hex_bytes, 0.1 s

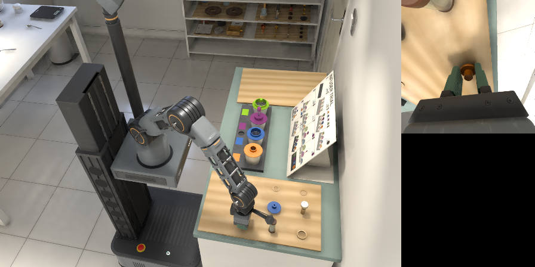R 69 1230 671, 0 100 -1, -31 -1 -95, 28. Base. Camera 1268, -6 73 68, 100 8 0

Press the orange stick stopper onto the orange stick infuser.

800800800800800800E9E800800800
